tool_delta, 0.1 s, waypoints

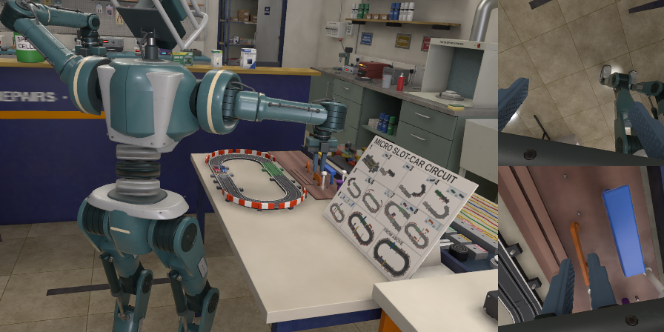R 296 524 1541, 0 100 -1, 99 0 15, 16. L -593 262 1696, 0 100 0, 94 0 -33, 110. Base. Camera 581, 2 33 95, 100 -6 0

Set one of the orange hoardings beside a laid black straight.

R500500513500500500500 L500501500 B501500500
